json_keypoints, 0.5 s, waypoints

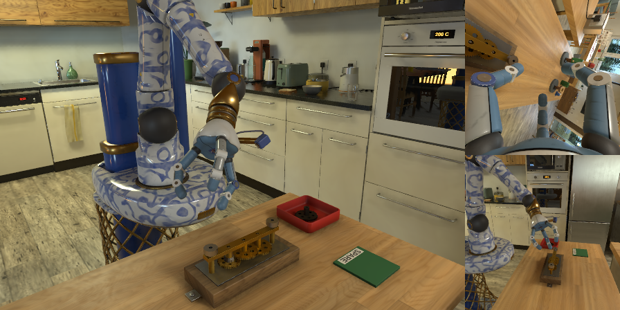R 478 -139 1036, 46 -62 -63, -10 -74 66, 70, tips 0 -43 146, 37 21 146, -37 22 146. Base. Camera 932 -462 1288, -72 62 -31, 65 76 -2
{"arm": {"points": [422.1, -64.4, 1111.9, 482.0, -105.9, 1006.6, 473.4, -172.4, 1066.0], "thumb": [0.0, -42.7, 146.4], "index": [37.2, 21.4, 146.4], "middle": [-36.8, 21.8, 146.4]}, "base": [0.0, 0.0, 0.000]}

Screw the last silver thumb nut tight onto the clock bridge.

{"arm": {"points": [419.8, -62.2, 1110.5, 479.8, -107.1, 1006.6, 472.5, -171.1, 1068.5], "thumb": [0.0, -42.3, 146.7], "index": [36.6, 21.0, 146.5], "middle": [-36.2, 21.3, 146.5]}, "base": [0.0, 0.1, 0.000]}
